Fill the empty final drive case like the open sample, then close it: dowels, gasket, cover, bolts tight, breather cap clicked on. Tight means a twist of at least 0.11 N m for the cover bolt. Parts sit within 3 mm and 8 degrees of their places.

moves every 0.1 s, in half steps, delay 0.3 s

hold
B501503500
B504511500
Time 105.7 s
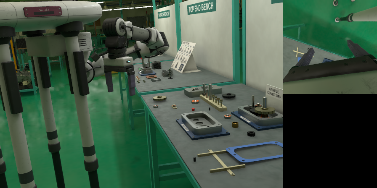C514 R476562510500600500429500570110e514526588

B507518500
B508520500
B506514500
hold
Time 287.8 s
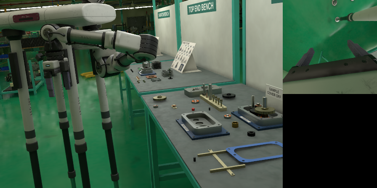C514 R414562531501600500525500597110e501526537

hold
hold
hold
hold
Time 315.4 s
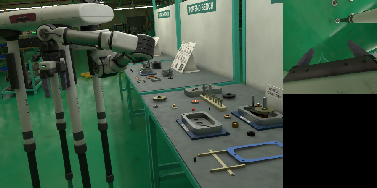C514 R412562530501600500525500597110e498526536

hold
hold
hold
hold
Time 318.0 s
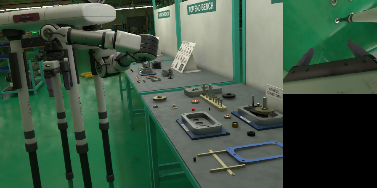C514 R415562531501600500525500597110e501526537

hold
hold
hold
hold
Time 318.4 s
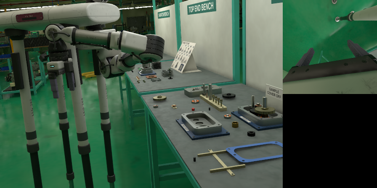C514 R419562527500600500525500597110e506526532

hold
hold
hold
B497501500
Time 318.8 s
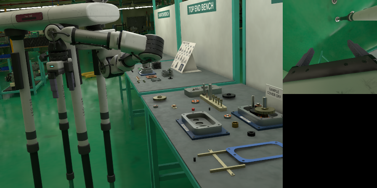C514 R419562527500600500525500597110e506526533

B488505500
B479509500
B478509500
B488506500
hold
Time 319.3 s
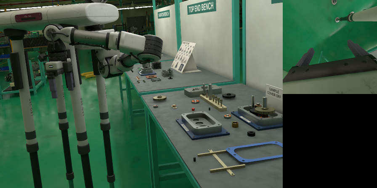C514 R415562530500600500525500597110e502526536

hold
hold
hold
hold
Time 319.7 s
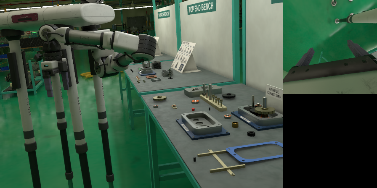C514 R413562532500600500525500597110e499526538

hold
hold
hold
B503499500
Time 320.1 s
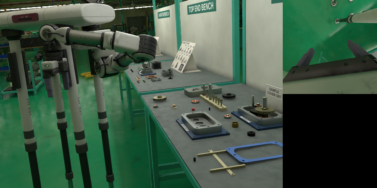C514 R412562532500600500525500597110e500526538

B511495500
B519490500
B520490500
B512494500
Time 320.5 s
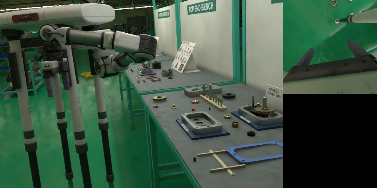C514 R413562531501600500525500597110e501526537

hold
hold
hold
hold
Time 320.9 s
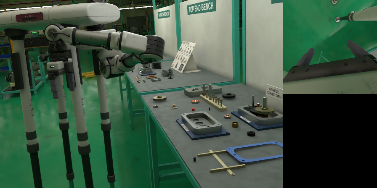C514 R419562526500600500525500597110e506526532

hold
hold
B499501500
B494505500
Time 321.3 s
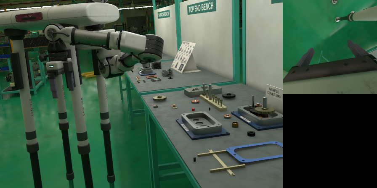C514 R418562527500600500525500597110e506526533

B485510500
B481513500
B486509500
hold
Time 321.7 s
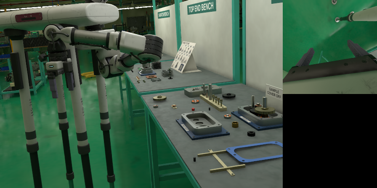C514 R417562528500600500525500597110e505526534

hold
hold
hold
hold
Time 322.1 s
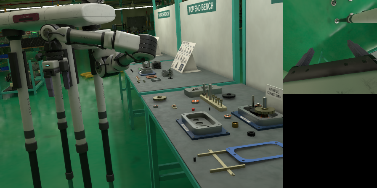C514 R413562533500600500525500597110e500526539

hold
hold
hold
B500499500
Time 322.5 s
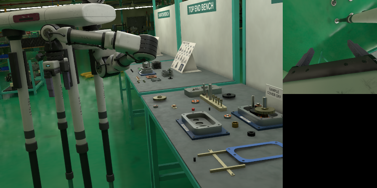C514 R413562533500600500525500597110e501526538

B502494500
B506486500
B508481500
B506483500
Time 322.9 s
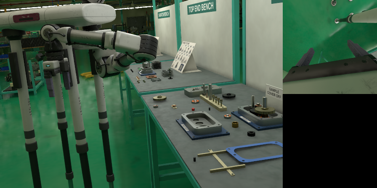C514 R413562533500600500525500597110e500526538

hold
hold
hold
hold
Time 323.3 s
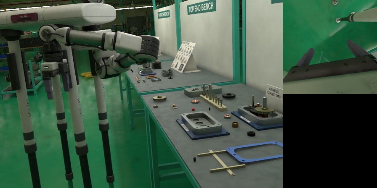C514 R414562524500600500525500597110e501526530

hold
hold
hold
hold
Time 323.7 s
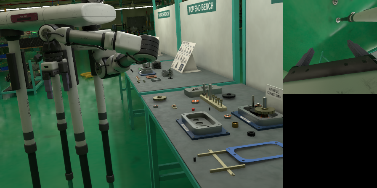C514 R414562525500600500525500597110e501526531

hold
B497502500
B489507500
B482512500
B482512500
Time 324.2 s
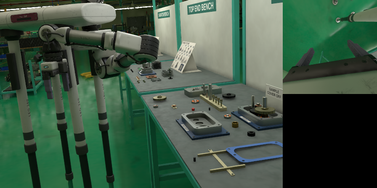C514 R414562525500600500525500597110e501526531

hold
hold
hold
hold
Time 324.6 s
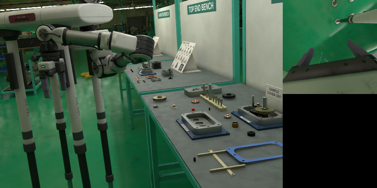C514 R409562531500600500525500597110e496526536

hold
hold
hold
hold
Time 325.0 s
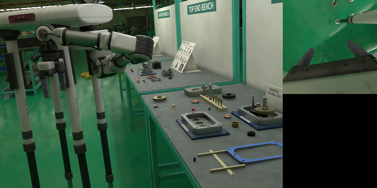C514 R409562531500600500525500597110e496526537

hold
B505499500
B516498500
B527496500
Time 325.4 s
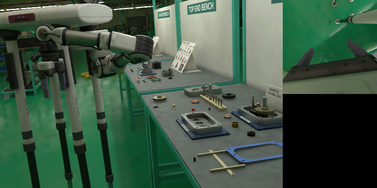C514 R409562531500600500525500597110e496526537

B527496500
B516498500
hold
hold
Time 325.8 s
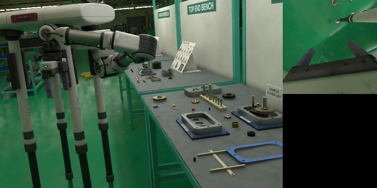C514 R414562529501600500525500597110e502526534

hold
hold
hold
hold
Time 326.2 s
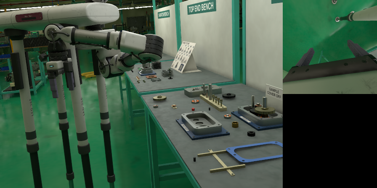C514 R418562527500600500525500597110e505526533

B497500500
B487502500
B476504500
B470505500
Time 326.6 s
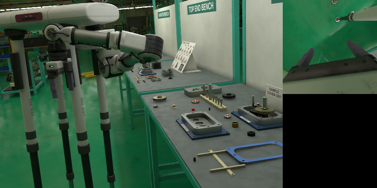C514 R418562527500600500525500597110e505526533

B477504500
hold
hold
hold
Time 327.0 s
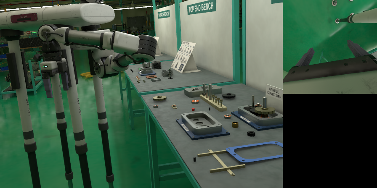C514 R408562532500600500525500597110e495526537

hold
hold
hold
hold
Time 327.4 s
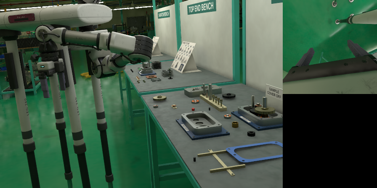C514 R408562532500600500525500597110e496526537

hold
hold
B506497500
B516492500
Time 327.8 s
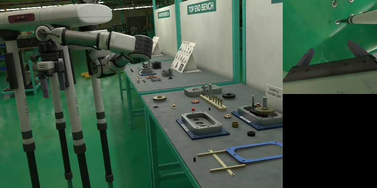C514 R408562532500600500525500597110e495526537

B522488500
B518490500
hold
hold
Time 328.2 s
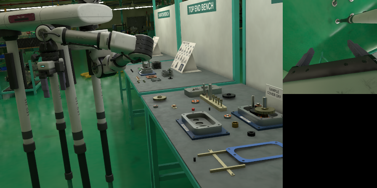C514 R410562530501600500525500597110e498526535

hold
hold
hold
hold
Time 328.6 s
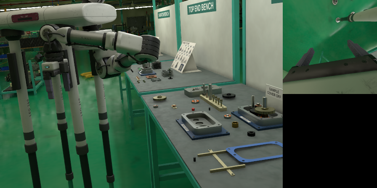C514 R414562526500600500525500597110e502526532

hold
hold
hold
B494503500
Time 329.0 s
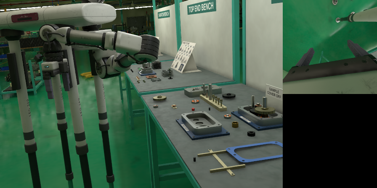C514 R414562526500600500525500597110e502526532

B484507500
B477510500
B480508500
hold
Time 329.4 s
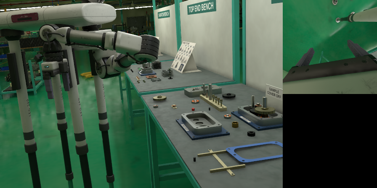C514 R414562526500600500525500597110e501526532

hold
hold
hold
hold
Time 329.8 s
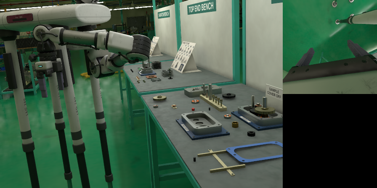C514 R407562532501600500525500597110e494526537

hold
hold
hold
hold
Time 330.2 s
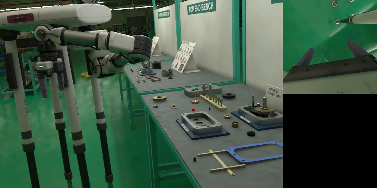C514 R407562531500600500525500597110e495526537

B505498500
B515494500
B522490500
B519491500
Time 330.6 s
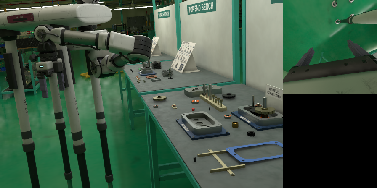C514 R408562531500600500525500597110e495526536

hold
hold
hold
hold
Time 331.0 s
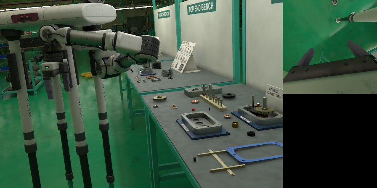C514 R415562525500600500525500597110e501526532

hold
hold
hold
hold
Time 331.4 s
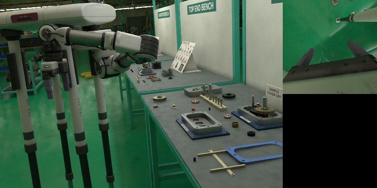C514 R414562526500600500525500597110e501526532

hold
B494503500
B485507500
B479510500
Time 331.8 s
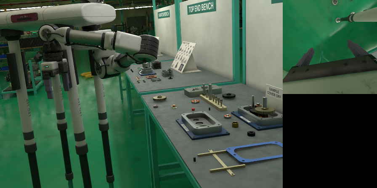C514 R414562526500600500525500597110e501526532

B483508500
hold
hold
hold
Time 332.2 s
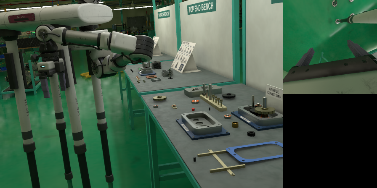C514 R407562532501600500525500597110e495526537

hold
hold
hold
hold
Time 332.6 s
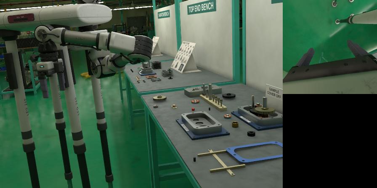C514 R408562531500600500525500597110e495526537

B503498500
B511493500
B518488500
B519488500
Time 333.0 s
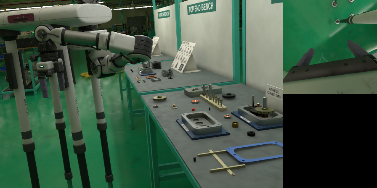C514 R408562531500600500525500597110e495526537

B511493500
hold
hold
hold
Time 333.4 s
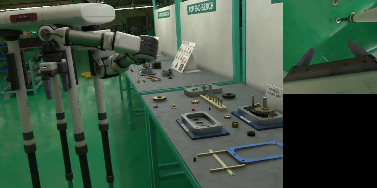C514 R414562525500600500525500597110e500526531

hold
hold
hold
B499500500
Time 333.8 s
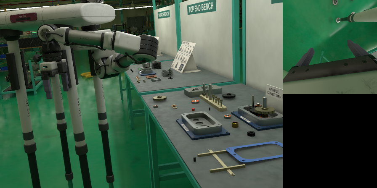C514 R413562525500600500525500597110e501526531

B493504500
B484510500
B479513500
B484509500
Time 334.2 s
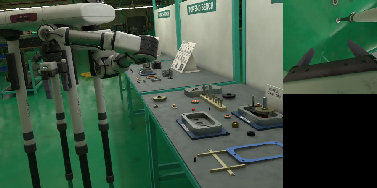C514 R413562526500600500525500597110e500526532

hold
hold
hold
hold
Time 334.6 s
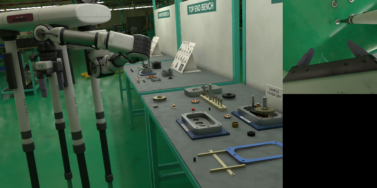C514 R407562532501600500525500597110e494526537

hold
hold
hold
hold
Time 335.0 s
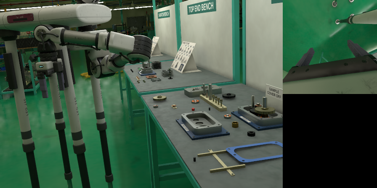C514 R407562531500600500525500597110e495526536

B501500500
B508497500
B517493500
B522491500
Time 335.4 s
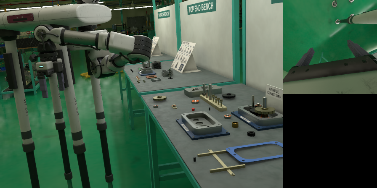C514 R408562531500600500525500597110e495526536

B517494500
hold
hold
hold
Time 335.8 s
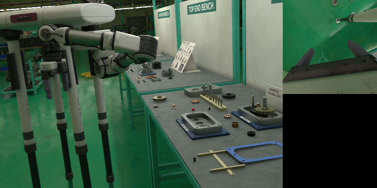C514 R415562526500600500525500597110e502526532

hold
hold
hold
hold
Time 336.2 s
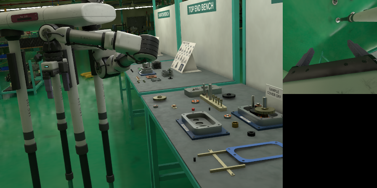C514 R414562526500600500525500597110e501526532

hold
B499500500
B492503500
B482507500
B476509500
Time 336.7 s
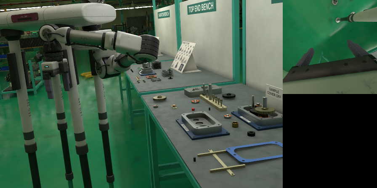C514 R414562526500600500525500597110e501526532

B481507500
hold
hold
hold
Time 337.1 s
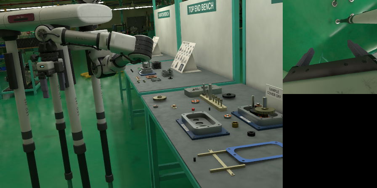C514 R407562531500600500525500597110e496526536

hold
hold
hold
hold
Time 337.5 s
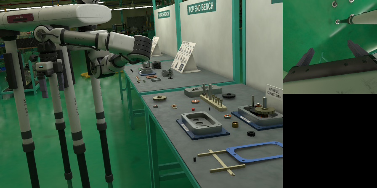C514 R407562531500600500525500597110e494526537

B503498500
B511494500
B520489500
B521488500
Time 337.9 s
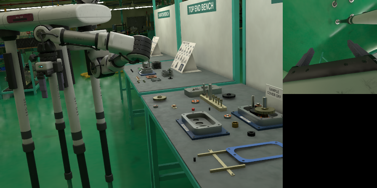C514 R407562531500600500525500597110e494526537

B513493500
hold
hold
hold
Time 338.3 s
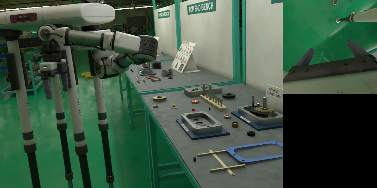C514 R414562525500600500525500597110e500526531

hold
hold
hold
hold
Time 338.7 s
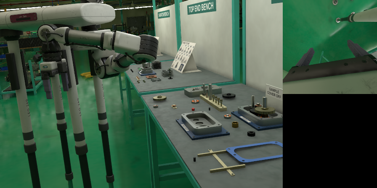C514 R413562525500600500525500597110e501526531

hold
B497502500
B489506500
B481510500
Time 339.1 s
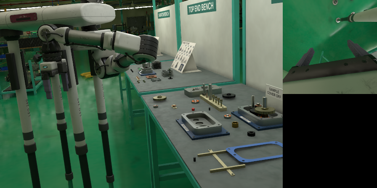C514 R413562525500600500525500597110e501526531

B481511500
B489506500
hold
hold
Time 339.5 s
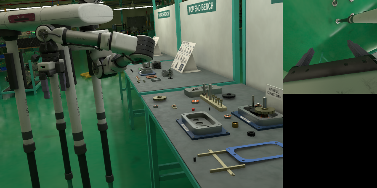C514 R409562530500600500525500597110e497526534

hold
hold
hold
hold
